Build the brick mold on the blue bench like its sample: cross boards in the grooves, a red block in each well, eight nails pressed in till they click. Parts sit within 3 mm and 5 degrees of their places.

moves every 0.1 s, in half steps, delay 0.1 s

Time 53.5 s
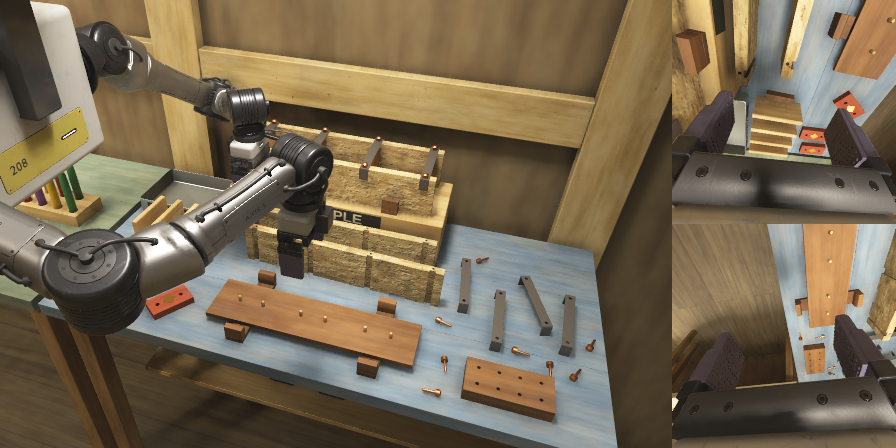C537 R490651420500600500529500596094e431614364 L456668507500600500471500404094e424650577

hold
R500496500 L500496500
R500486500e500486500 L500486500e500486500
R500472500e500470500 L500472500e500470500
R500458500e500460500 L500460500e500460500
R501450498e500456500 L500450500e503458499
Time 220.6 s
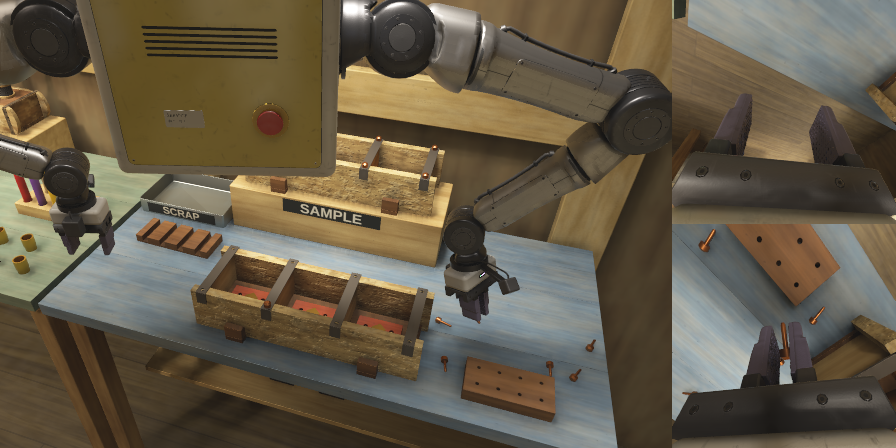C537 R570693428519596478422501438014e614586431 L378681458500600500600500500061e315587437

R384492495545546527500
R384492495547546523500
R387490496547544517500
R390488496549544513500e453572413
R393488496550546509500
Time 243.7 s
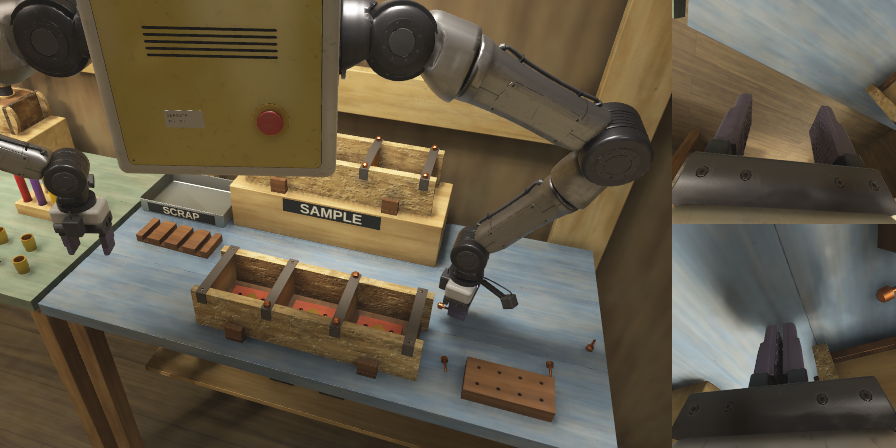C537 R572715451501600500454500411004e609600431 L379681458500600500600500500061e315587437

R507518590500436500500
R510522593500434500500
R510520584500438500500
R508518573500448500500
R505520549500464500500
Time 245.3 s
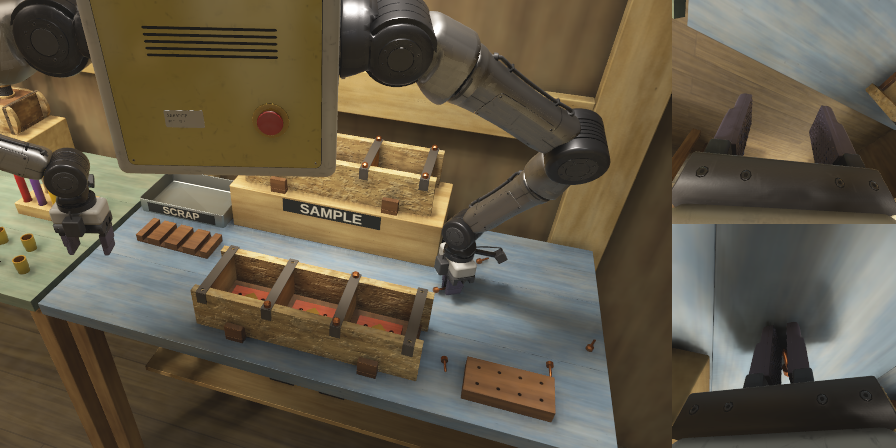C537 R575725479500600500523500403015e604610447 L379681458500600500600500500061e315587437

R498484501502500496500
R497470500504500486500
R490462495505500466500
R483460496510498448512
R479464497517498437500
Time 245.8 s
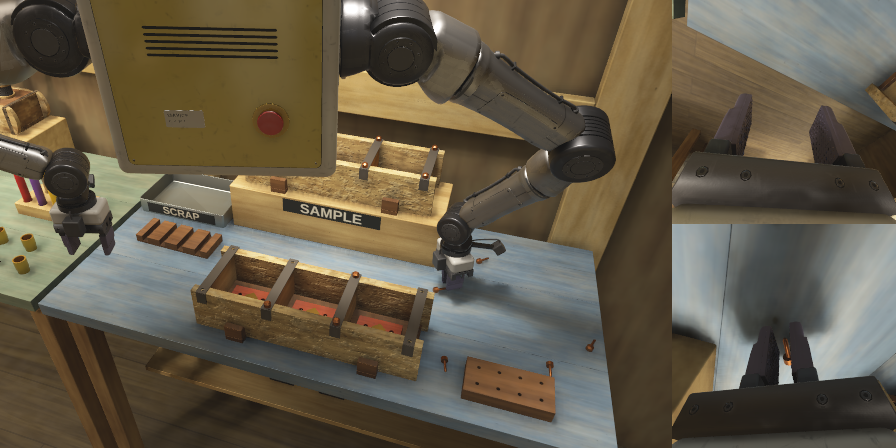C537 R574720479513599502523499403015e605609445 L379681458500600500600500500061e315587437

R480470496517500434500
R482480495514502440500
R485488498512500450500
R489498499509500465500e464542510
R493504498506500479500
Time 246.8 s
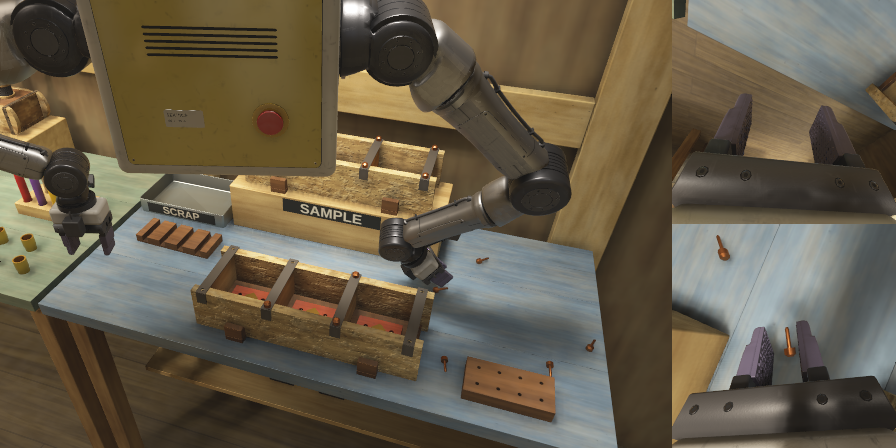C537 R568713478569571516523500403027e592626446 L379681458500600500600500500061e315587437

R500520500
R499532498
R499538498
R499530498
R500518500500500500473
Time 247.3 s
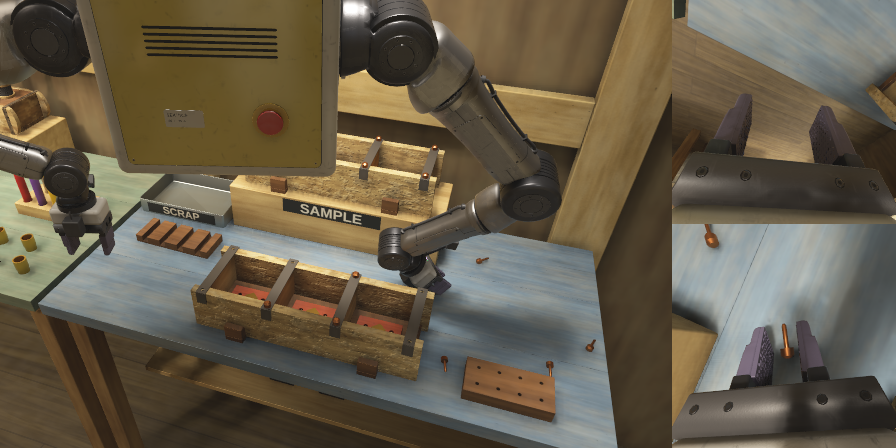C537 R568720478569571516523500403027e589629446 L378681458500600500600500500061e315587437

R501510502
hold
hold
R500500497
hold
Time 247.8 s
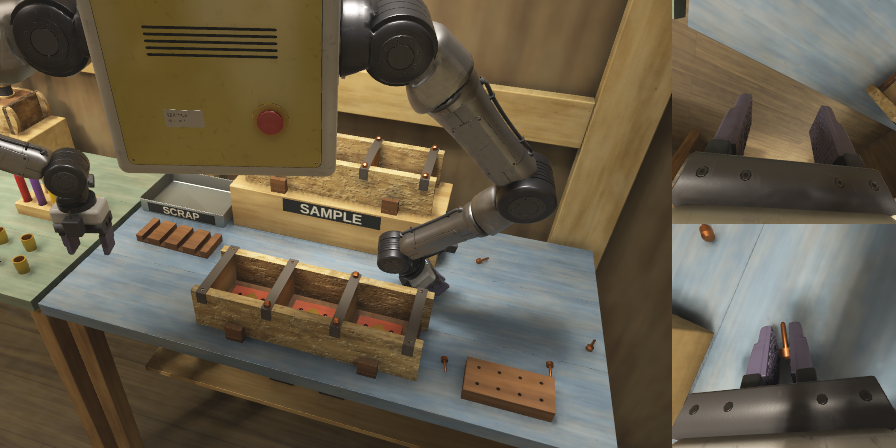C537 R568722478569571516523500403014e588631446 L379681458500600500600500500061e315587437

R500498500
R500484500
R498464501
R487444501498496507500
R467436502496490517500
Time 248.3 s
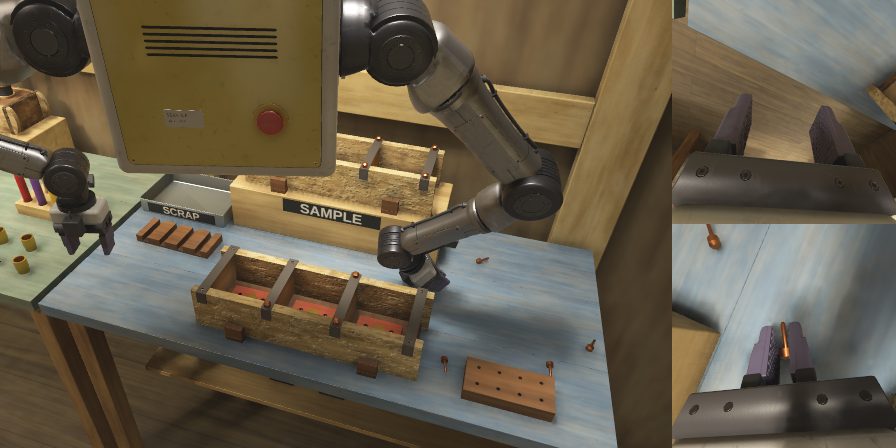C537 R568717478568571516523500403014e590629446 L379681458500600500600500500061e315587437

R433448500491478532500
R401466499481468546500
R384476498477462552500
R384478501474462552500
R384478498470462550500
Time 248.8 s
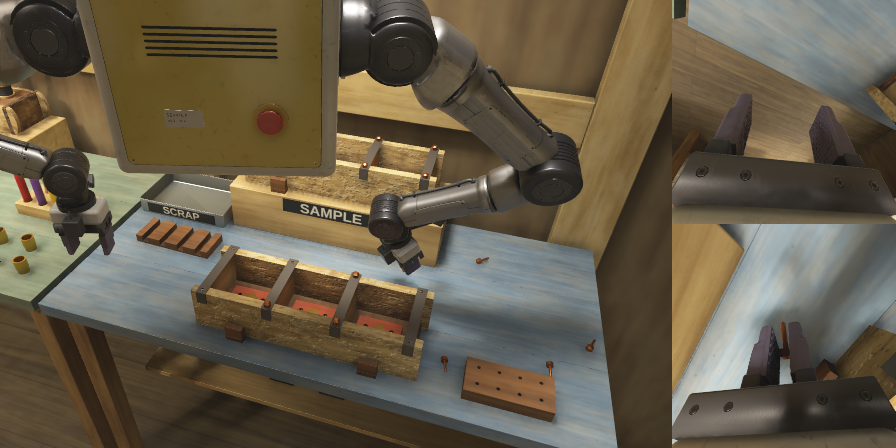C537 R545706477534593517548499412014e596621447 L378681458500600500600500500061e315587437

R381476495466462549500e492502542
R381474492462462547500
R384474492459462544500
R386472491456462541500
R386472491454462538500
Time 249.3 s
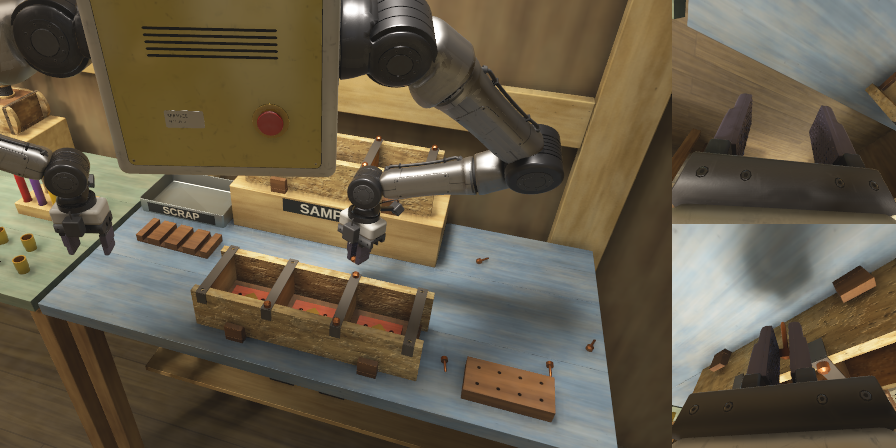C537 R514699476490599487576499435014e593623458 L379681458500600500600500500061e315587437

R389472491450462534500
R391470492449462529500
R403474492453466522500
R421480492459472517500
R449494494472482511500
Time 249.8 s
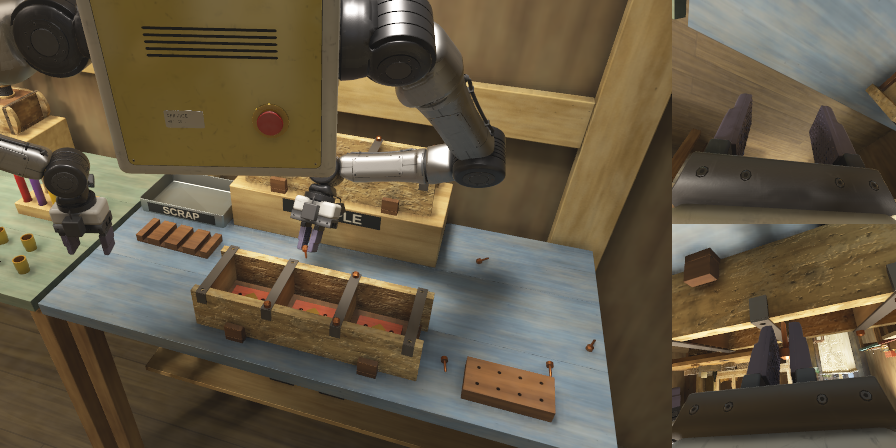C537 R486691473478578441593499464014e574632475 L378681458500600500600500500061e315587437

R473506497487492506500
R490508498494496502500
R497504500
hold
hold
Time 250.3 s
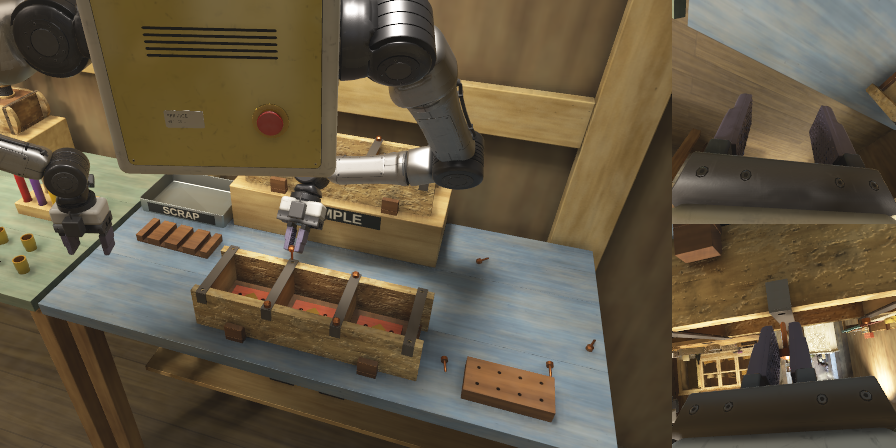C537 R481692472479570432596500471014e565636479 L378681458500600500600500500061e315587437

R501506502
R503510503503502500500
R503512503
R503512500
R500512500
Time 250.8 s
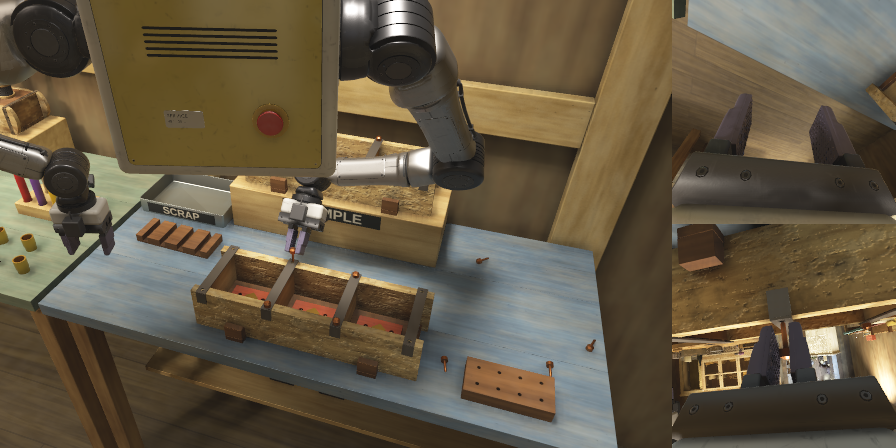C537 R481694473479571433595500470014e565636479 L379681458500600500600500500061e315587437

R500514500
R501514502
R500510500
R500508500
hold
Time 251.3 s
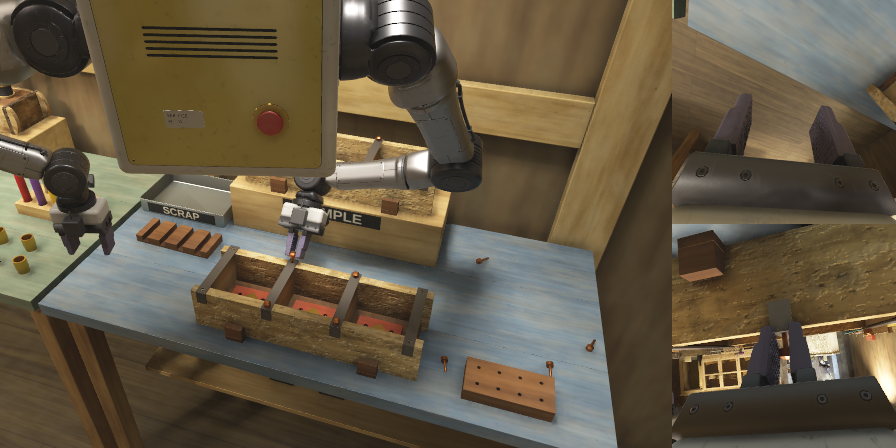C537 R481697473479571433595500470014e564637478 L379681458500600500600500500061e315587437

hold
hold
R500502500500500500510
hold
hold
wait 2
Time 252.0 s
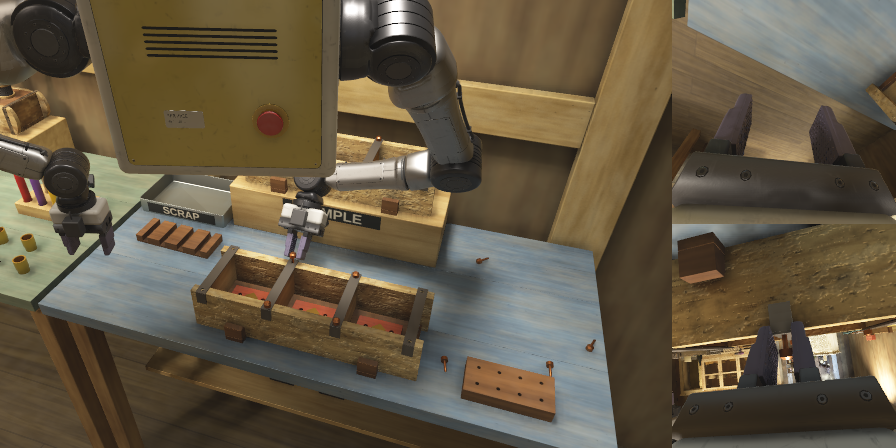C537 R481697473479571433595500470022e564637478 L379681458500600500600500500061e315587437

hold
R500496500
R500482500
R502468499502500499500
R502464499514500495500
R500468497529500491477
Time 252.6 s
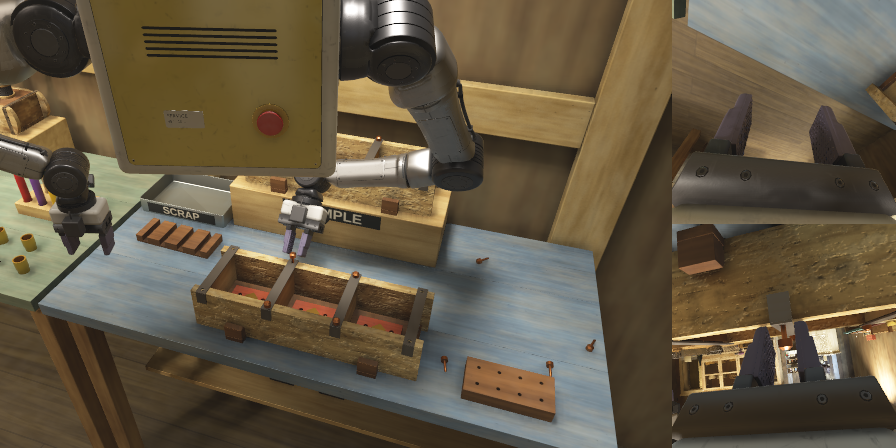C537 R481694473479571433595500470024e565636479 L379681458500600500600500500061e315587437

R499482496545500484500
R498494494559500480500
R498496494565500480500
R497496497564500481500
R497500500552500484500
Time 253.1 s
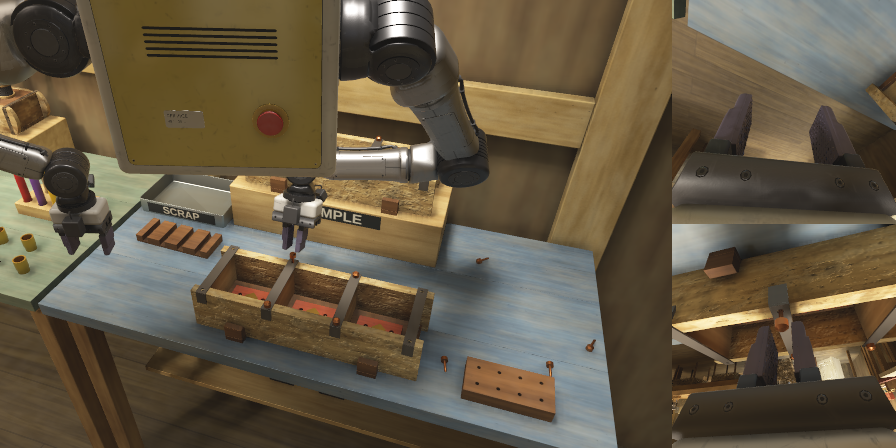C537 R481689472491595471595500470014e566635479 L378681458500600500600500500061e315587437

R497504500538500488500
R500514500520500493500
R503524500
R501526502
R500522500
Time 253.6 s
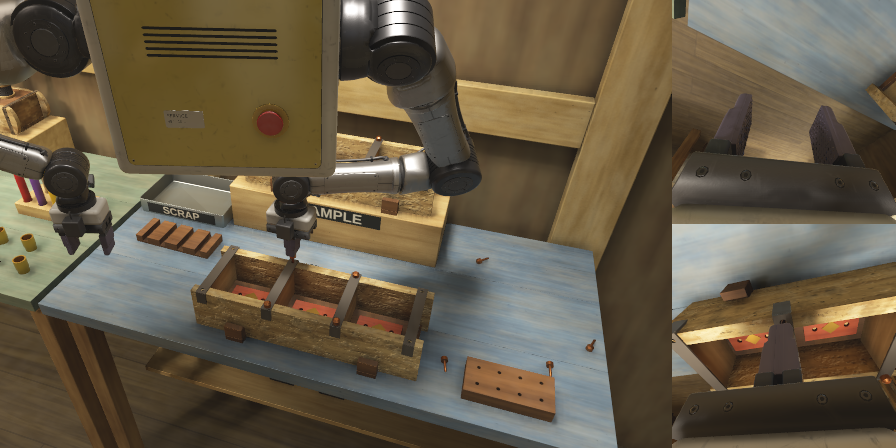C537 R481692471501600500595500469000e562638478 L379681458500600500600500500061e315587437

R500524500
R500526500
R500528500
R501524502
R501522502
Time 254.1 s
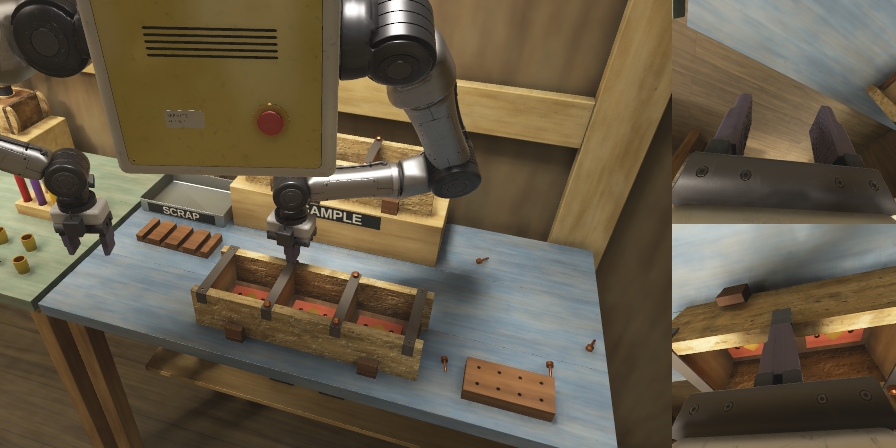C537 R481696471500600500595500469000e561639477 L379681458500600500600500500061e315587437

hold
hold
R501506502
R508488503
R537466512501506502500
R571450520501514502500
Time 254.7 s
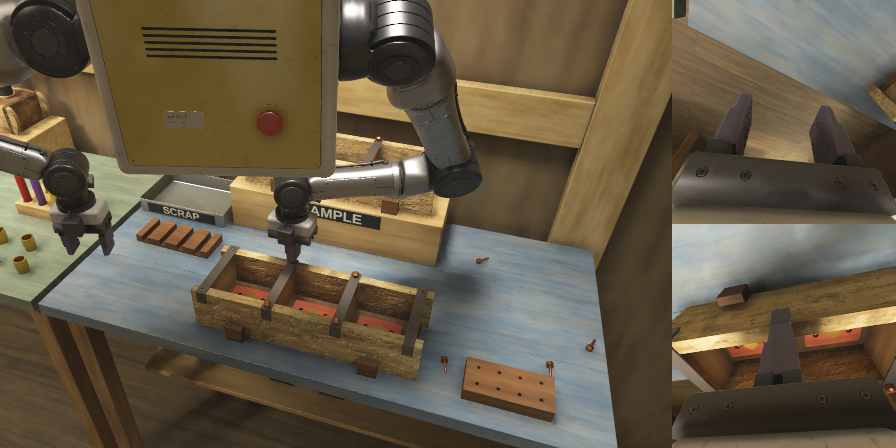C537 R482694472500600500595500469000e562638477 L378681458500600500600500500061e315588437

R598454526500518500500
R606464530500520500521
R611472530500522500500
R614474530500522500500
R614476533500522500500
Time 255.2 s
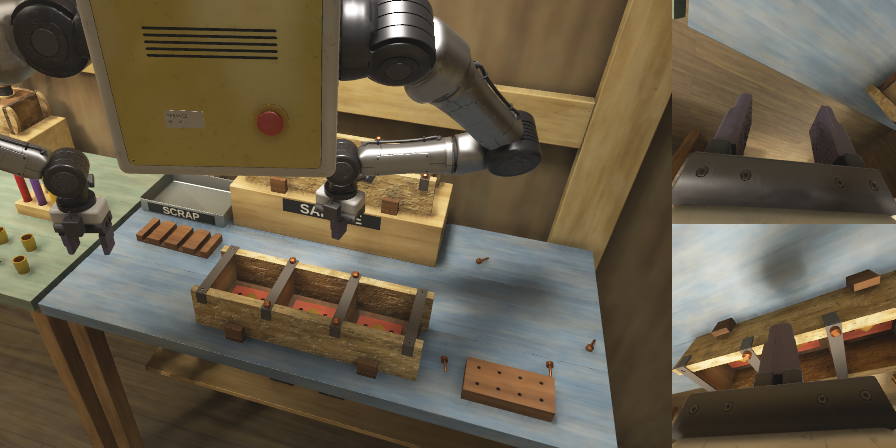C537 R509683479500600501588500452000e586623472 L378681458500600500600500500061e315587437

R611476533500520500500
R613476531499520498500
R613476531499522498500
R613476531500522500500
R613476531500522500500
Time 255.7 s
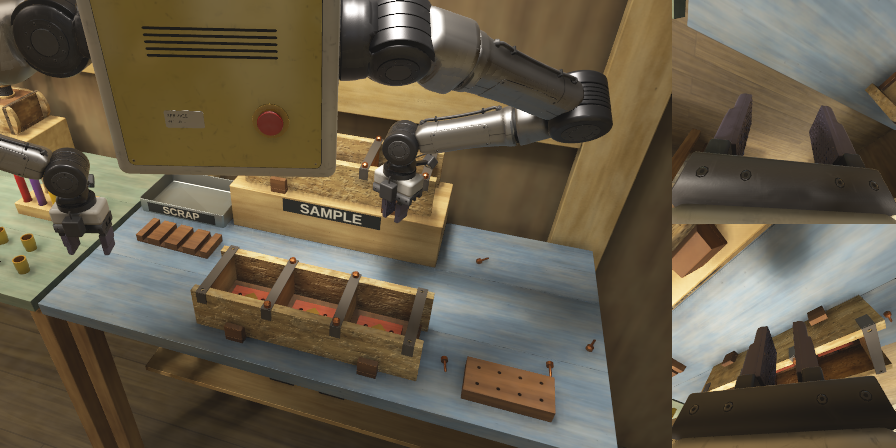C537 R540677488500600500576500435021e607598460 L379681458500600500600500500061e315587437

R614474530500522500500
R613474531500522500500
R613476531502520499500
R613478531502520499500
R613486531500522500500
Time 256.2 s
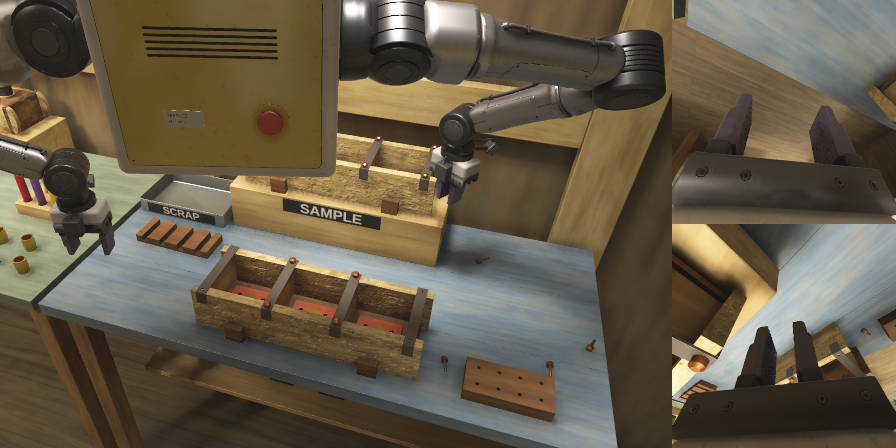C537 R571670496500600501562500422021e615577448 L379681458500600500600500500061e315587437

R610500531500522500500
R596534527500518500500
R577570521500514500500
R542600511500508500500
R514614504
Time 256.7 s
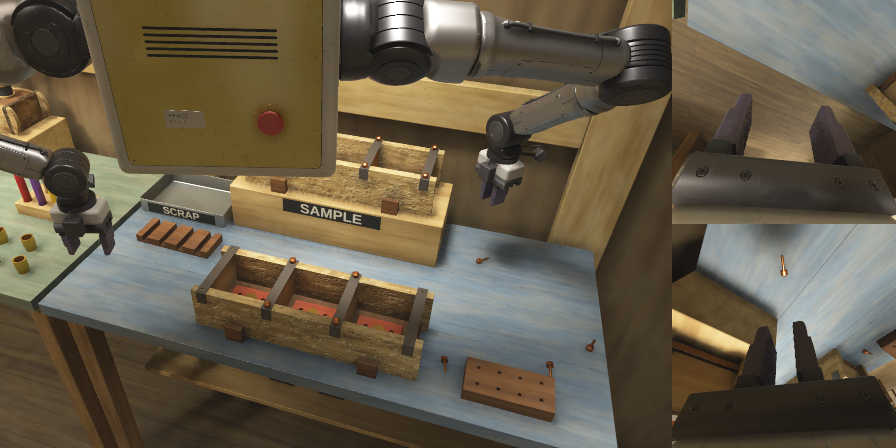C537 R596678503500600500548501412021e616575446 L379681458500600500600500500061e315587437

R501622502
R499622498e470580542
R497608497
R497592500
R497566500
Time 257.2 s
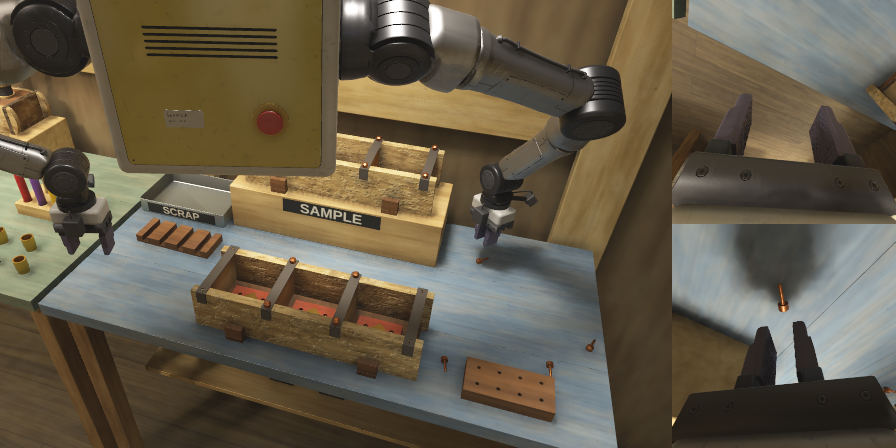C537 R598709504499600500547501412021e609595456 L378681458500600500600500500061e315587437

R497540500
R500516500
hold
hold
hold
R498510501500504500500
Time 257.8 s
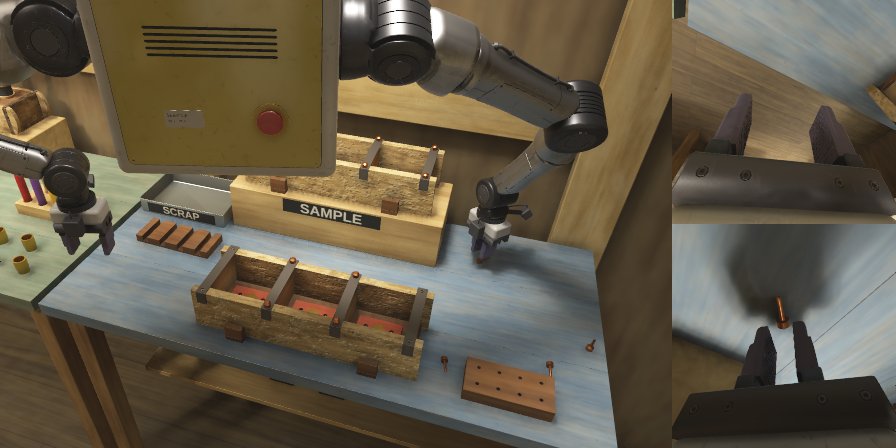C537 R597716504500600500548501412021e606602459 L379681458500600500600500500061e315587437

R498520501499506498500
R498532501499506498500
R498538501500504500500
R500532500
R500520500502500499479
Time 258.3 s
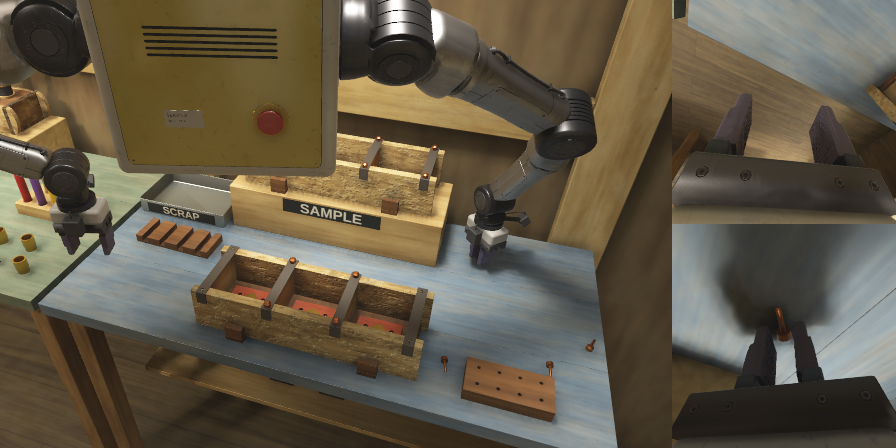C537 R597723504500600500544500410021e602607461 L378681458500600500600500500061e315587437

hold
R500502500500500500500
hold
hold
hold
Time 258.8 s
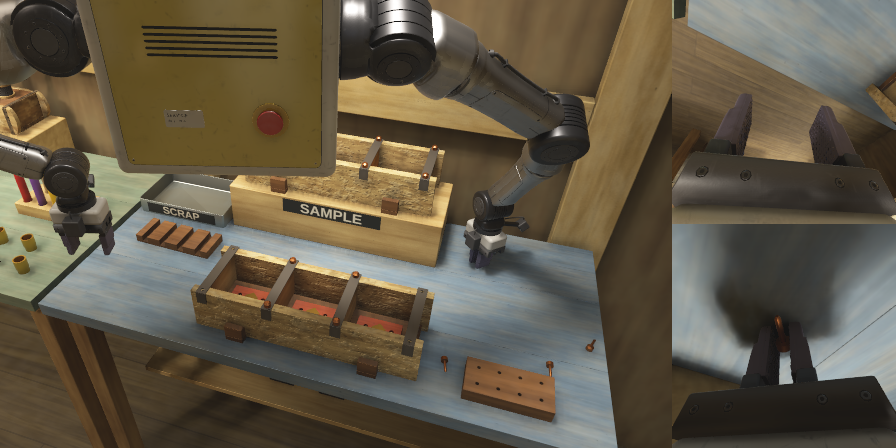C537 R597725504501600500544500410014e601609461 L379681458500600500600500500061e315587437

R500498500
R499486498500496500500
R495472497500488500500
R484472490500468500500
R473482484500448500500
R465494478500436500500
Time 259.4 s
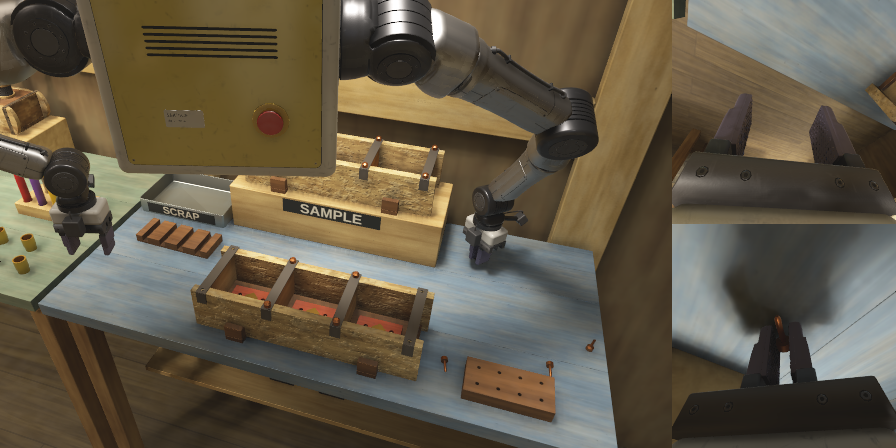C537 R596721503501600501554500416014e604606460 L379681458500600500600500500061e315587437

R463502476500432500500
R466506479498438501500
R473508484498448501500
R481510490500466500500
R489512494500482500500
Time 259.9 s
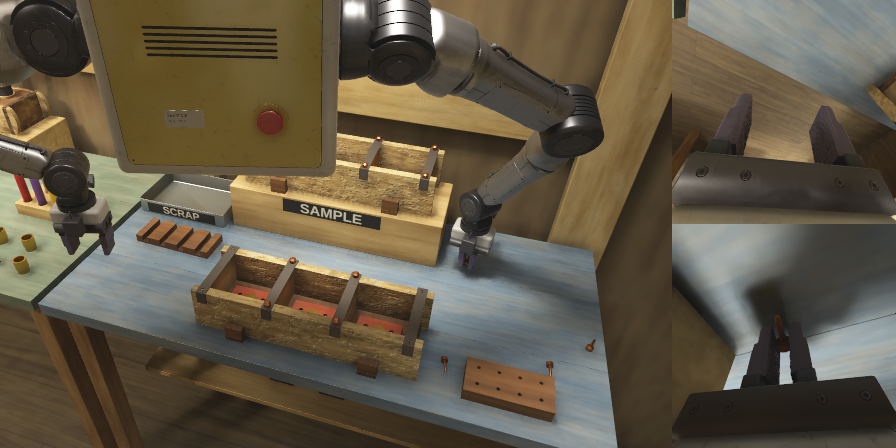C537 R587721498500600500591500459014e604605459 L378681458500600500600500500061e315587437

R496518495500492500500
R502522499
R500514500
hold
R500500500
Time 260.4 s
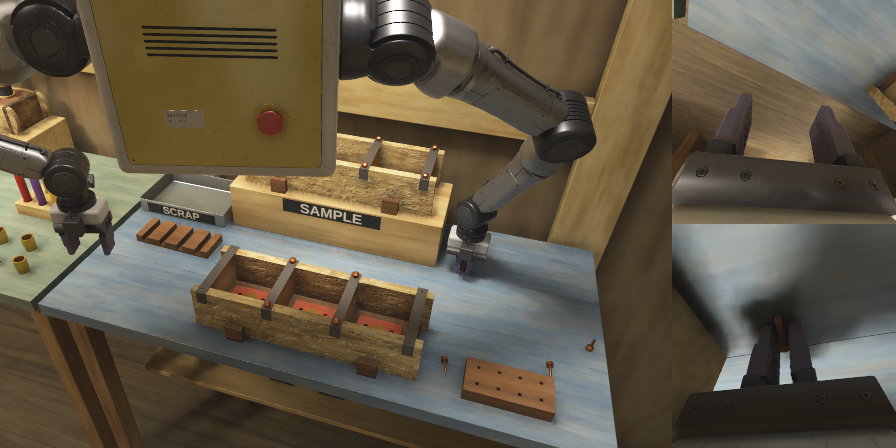C537 R585725497500600500594500467014e602608460 L378681458500600500600500500061e315587437

hold
hold
hold
R500500500500500500510
hold
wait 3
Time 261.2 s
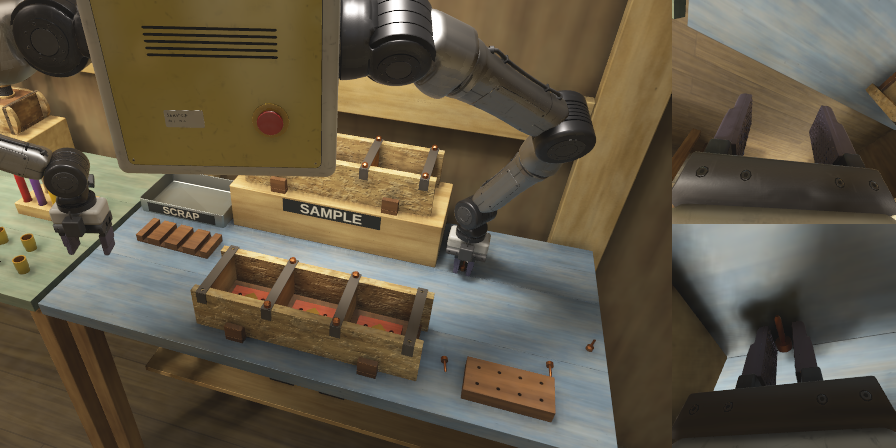C537 R585725497500600500594500467023e602608460 L379681458500600500600500500061e315587437

hold
R500492500503500497500
R501476502507500496500
R504466502517500493500
R502466506530500489500
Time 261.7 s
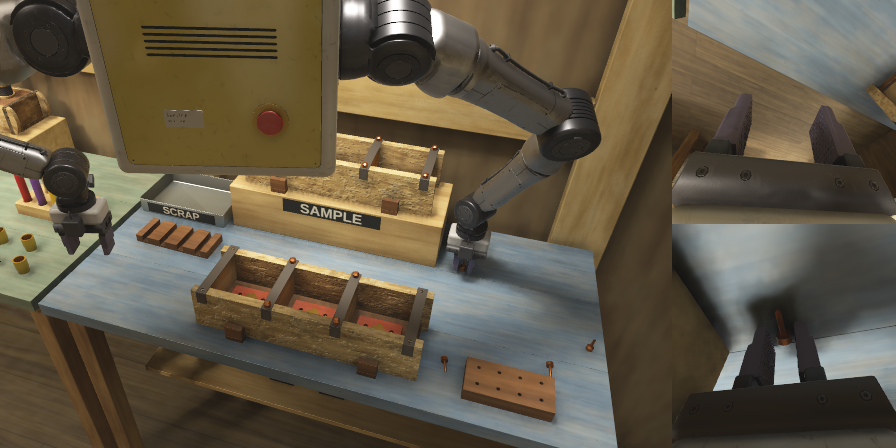C537 R585722497502600505594499467024e603606459 L378681458500600500600500500061e315587437

R500470506539498487503e517494440
R500474506545498487500e509508425
R504478507548500485500e501518425
R505478509549500483500
R502482509549500483500
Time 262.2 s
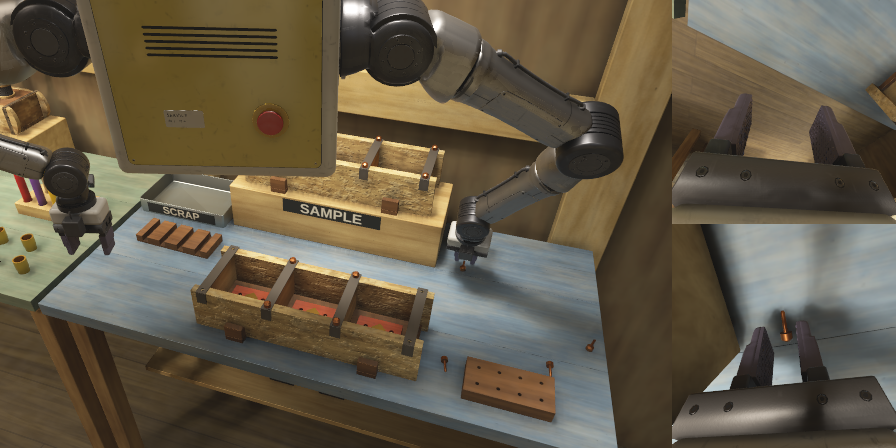C537 R586714499515590542595500467027e607605444 L379681458500600500600500500061e315587437

R501488507546500483500
R501498504535500488500
R500506503520500493500
R500504503510500496500
R500502500
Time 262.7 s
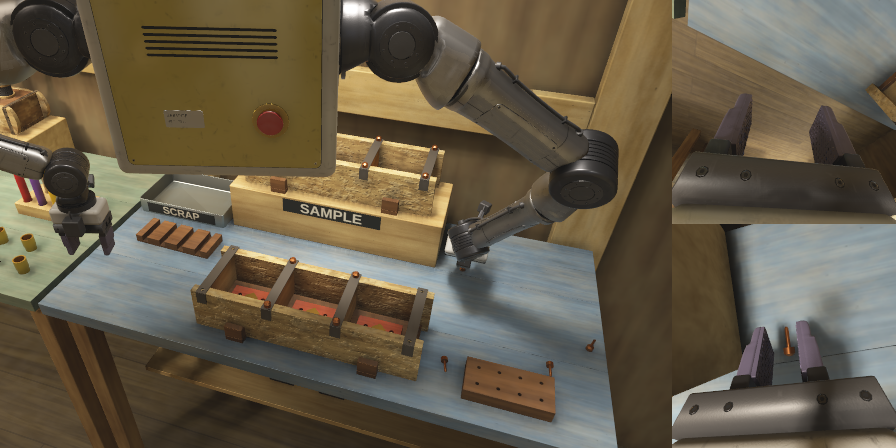C537 R586713500523571567594500467027e603612432 L379681458500600500600500500061e315587437

hold
hold
R498510501
R498520501497502500500
R497532500
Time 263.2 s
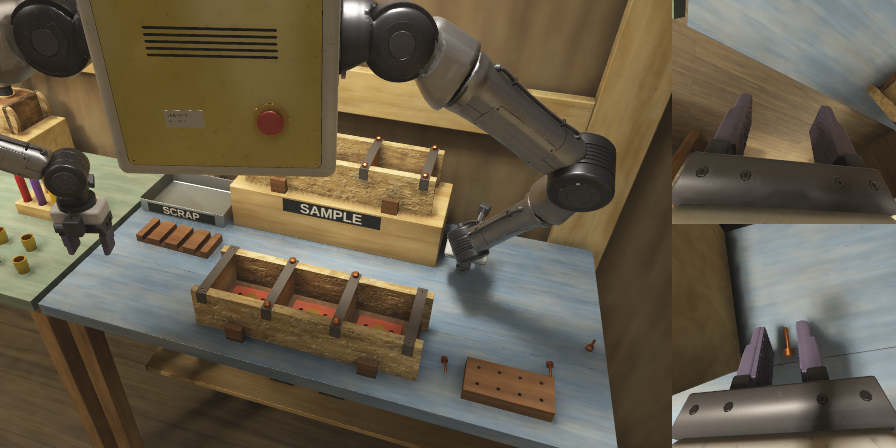C537 R586715500524570567594500467027e602614432 L379681458500600500600500500061e315587437

R500538500
R502532499
R502520499500500500473
R500510500
hold
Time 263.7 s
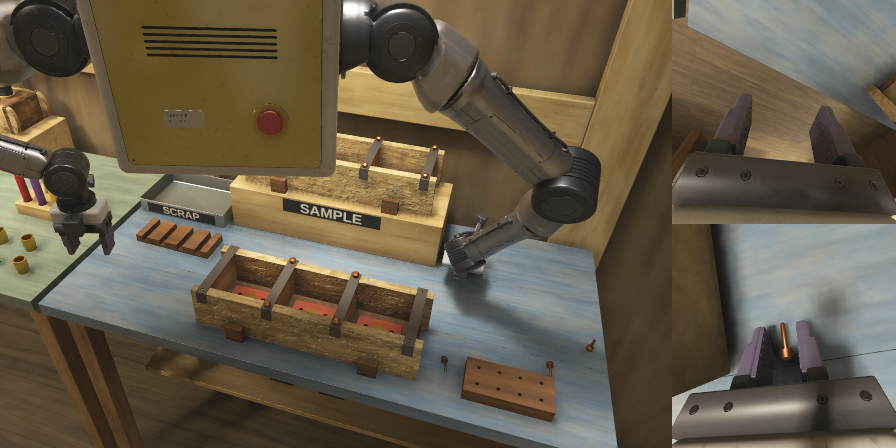C537 R586722500524571566594499466026e598620432 L379681458500600500600500500061e315587437

hold
hold
hold
R500496500
R500484500
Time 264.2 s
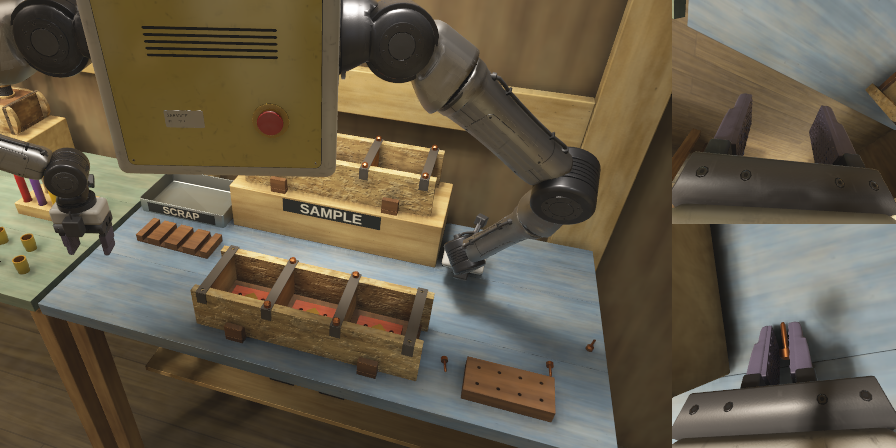C537 R586722500524571566594499466014e598620432 L379681458500600500600500500061e315587437

R500466500
R500434500
R501408502
R503392503
R500388503
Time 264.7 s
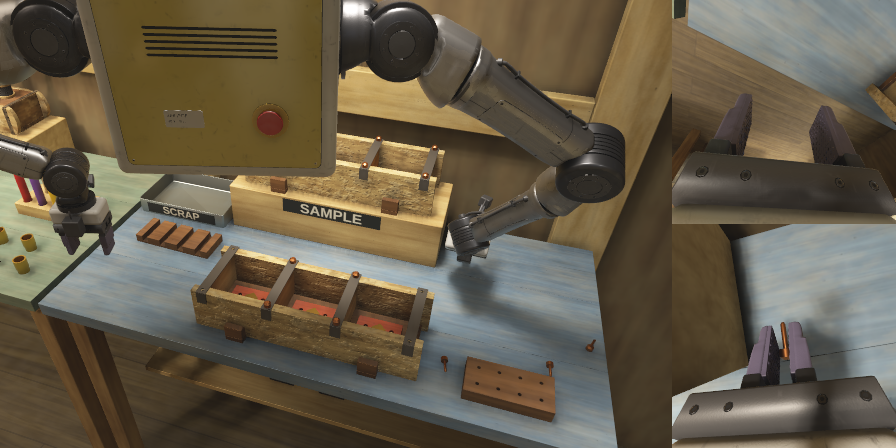C537 R586706500524571566594499466014e605609432 L379681458500600500600500500061e315587437

R497386500
R493386501498500501500
R472396498493500504500
R446410497484500506500
R417442493475500508500
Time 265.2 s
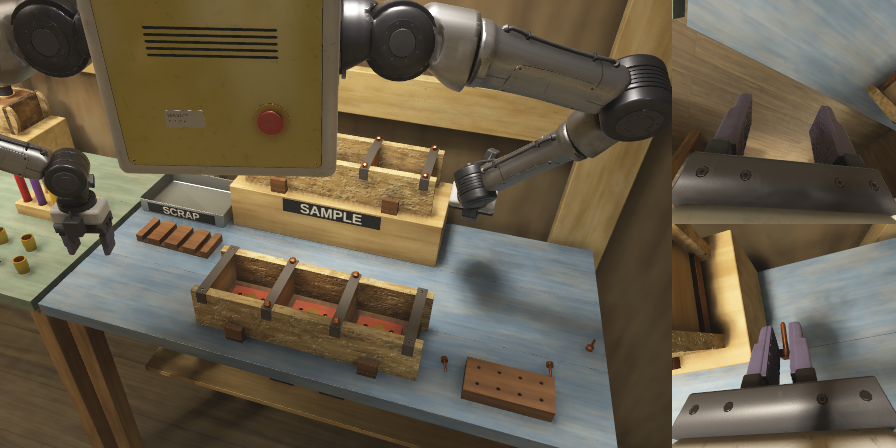C537 R582676499523574563594500466014e615584437 L379681458500600500600500500061e315587437

R396472490470498511500
R385498487467498513500
R382512487464498513500
R383518488464500513500
R383518488465500512500
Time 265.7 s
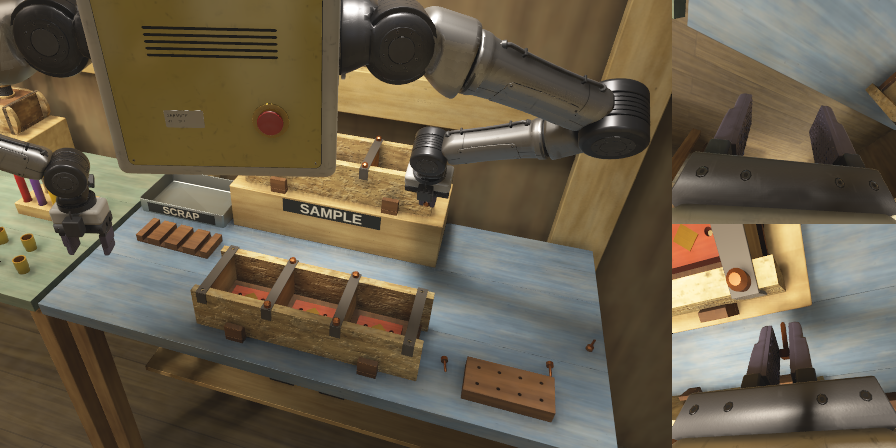C537 R553672496514591538595499467014e612594439 L379681458500600500600500500061e315587437

R385516487465498512500
R386516486464498513500
R386516486464500513500
R383516485465500512500
R383514485465500512500
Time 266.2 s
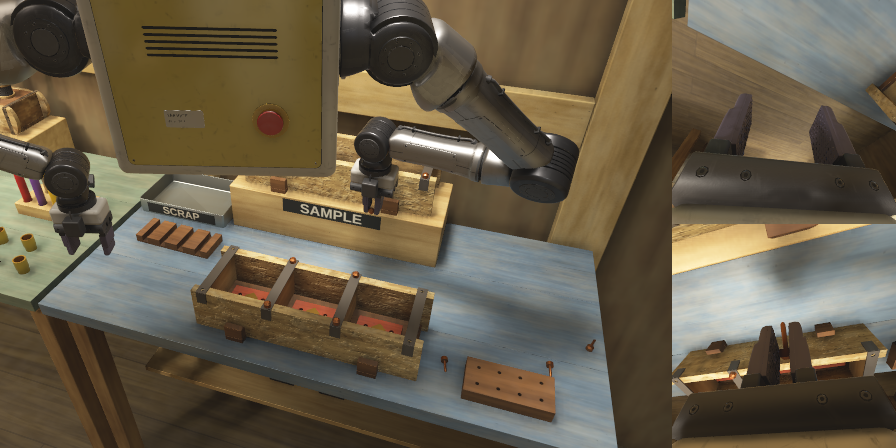C537 R522677492502600506595500468014e595622449 L379681458500600500600500500061e315587437

R386514486465500512500
R386514486465500512500
R386512486465500512500
R385512487465498512500
R385512487465498512500e404532545
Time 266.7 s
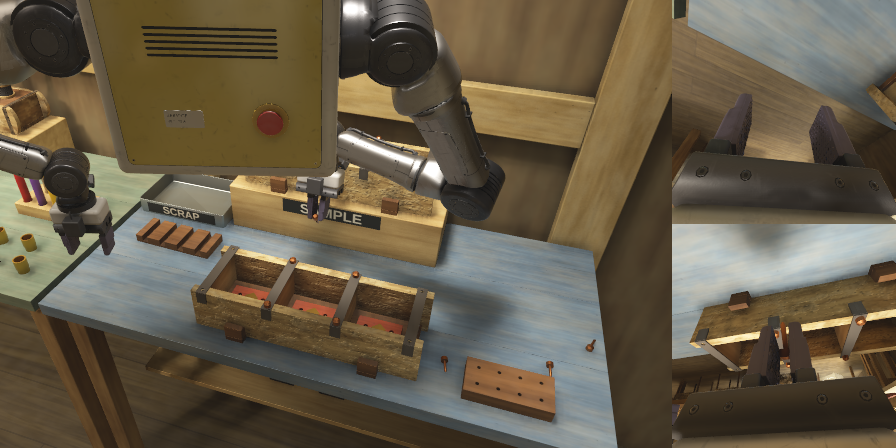C537 R491681488492596473595499469014e569641461 L379681458500600500600500500061e315587437

R386510486465500512500e405524541
R386512486465500512500
R386516486465500512500
R392520489467500511500
R410526491471500509500
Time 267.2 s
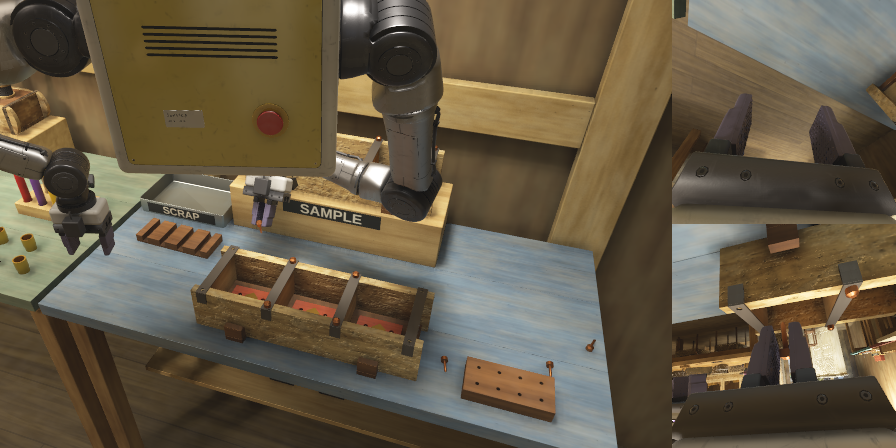C537 R459684485483580443595499470014e541649470 L378681458500600500600500500061e315587437

R431534491478500509500
R459534493488500505500
R482526497
R497514500
R501504502500500500500
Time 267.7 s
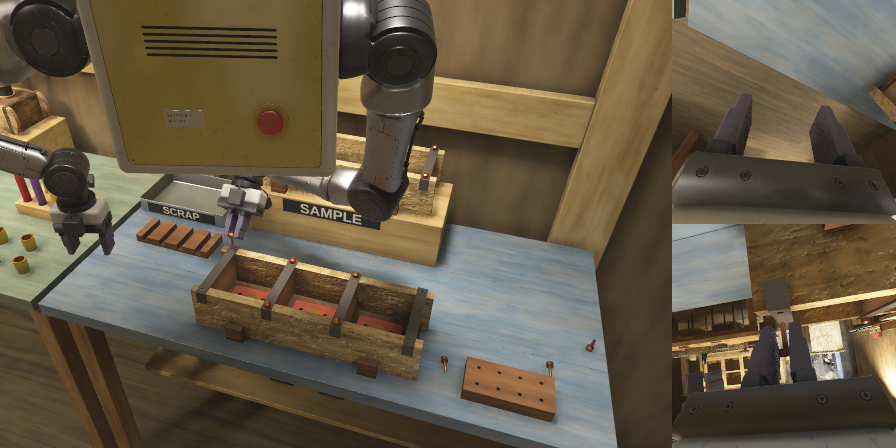C537 R446692483479571432596500471014e525650472 L379681458500600500600500500061e315587437

hold
R500500500
R500500500
R500504503
R498508504500502500500
R500510503
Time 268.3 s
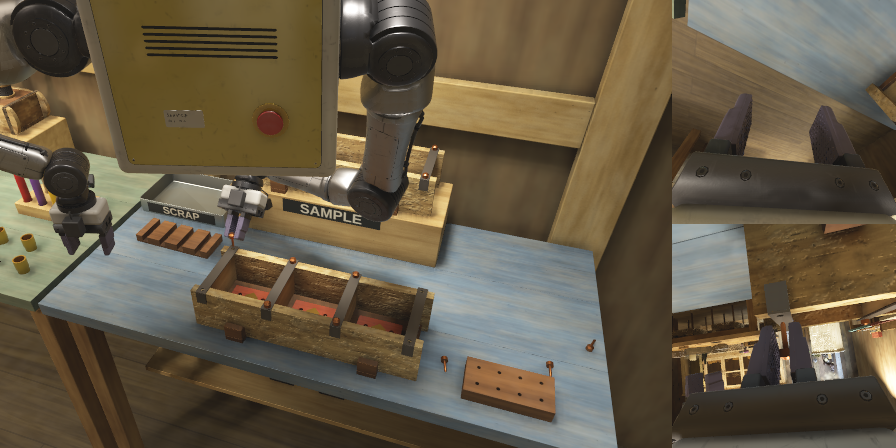C537 R446693483479571432596500471014e525650472 L379681458500600500600500500061e315587437

R500510500
R500512500
R500512500
R501512502
R501512502
